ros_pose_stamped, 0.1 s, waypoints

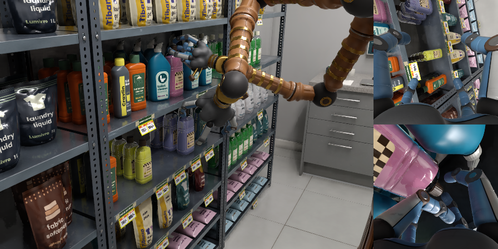R 870 -121 1365, 98 4 21, -21 -1 98, 0, tips 0 34 122, 38 0 179, 0 32 179, -38 0 179. L 560 178 1159, 58 -48 -65, -81 -45 -39, 140, tips 0 80 179, 80 0 179, 0 -80 179, -79 0 179. Camera -8 1270 1581, 48 -81 -33, -86 -51 0
right_pose: {position: {x: 0.8700, y: -0.1213, z: 1.3646}, orientation: {x: 0.435, y: 0.454, z: 0.560, w: 0.539}}
right_gripper: {position: 0.0000}
right_thumb: {thumb_x: 0.0000, thumb_y: 0.0342, thumb_z: 0.1220}
right_index: {index_x: 0.0378, index_y: 0.0000, index_z: 0.1792}
right_middle: {middle_x: 0.0000, middle_y: 0.0322, middle_z: 0.1789}
right_ring: {ring_x: -0.0378, ring_y: 0.0000, ring_z: 0.1792}
left_pose: {position: {x: 0.5597, y: 0.1782, z: 1.1594}, orientation: {x: 0.742, y: -0.525, z: 0.415, w: 0.030}}
left_gripper: {position: 0.1396}
left_thumb: {thumb_x: 0.0000, thumb_y: 0.0797, thumb_z: 0.1793}
left_index: {index_x: 0.0795, index_y: 0.0000, index_z: 0.1788}
left_middle: {middle_x: 0.0000, middle_y: -0.0795, middle_z: 0.1787}
left_ring: {ring_x: -0.0794, ring_y: 0.0000, ring_z: 0.1788}

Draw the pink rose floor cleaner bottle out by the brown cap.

right_pose: {position: {x: 0.8745, y: -0.1211, z: 1.3655}, orientation: {x: 0.439, y: 0.456, z: 0.559, w: 0.535}}
right_thumb: {thumb_x: 0.0000, thumb_y: 0.0342, thumb_z: 0.1219}
right_index: {index_x: 0.0381, index_y: 0.0000, index_z: 0.1792}
right_middle: {middle_x: 0.0000, middle_y: 0.0326, middle_z: 0.1784}
right_ring: {ring_x: -0.0381, ring_y: 0.0000, ring_z: 0.1792}
left_pose: {position: {x: 0.5593, y: 0.1789, z: 1.1594}, orientation: {x: 0.745, y: -0.522, z: 0.415, w: 0.030}}
left_gripper: {position: 0.1393}
left_thumb: {thumb_x: 0.0000, thumb_y: 0.0792, thumb_z: 0.1793}
left_index: {index_x: 0.0799, index_y: 0.0000, index_z: 0.1788}
left_middle: {middle_x: 0.0000, middle_y: -0.0799, middle_z: 0.1787}
left_ring: {ring_x: -0.0798, ring_y: 0.0000, ring_z: 0.1787}
